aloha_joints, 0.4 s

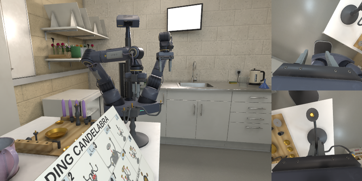R joints 5 48 57 73 -55 94 -102, 517 -61 1131, 4 -2 -100, 46 89 0, 7. L joints -20 -11 8 103 -19 91 27, 304 197 1244, 12 0 -99, 0 -100 0, 60. Torso joints 574. Base. Camera 1343 -249 1330, -96 22 -20, 22 97 -1
[-0.347, -0.193, 0.133, 1.803, -0.337, 1.585, 0.463, 0.55, 0.083, 0.838, 0.997, 1.276, -0.956, 1.641, -1.783, 0.07, 0.574, 0.000, 0.000, 0.000]

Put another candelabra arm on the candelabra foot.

[-0.347, -0.193, 0.133, 1.803, -0.337, 1.585, 0.463, 0.55, 0.088, 0.843, 0.994, 1.269, -0.960, 1.639, -1.797, 0.00, 0.574, 0.000, 0.000, 0.000]
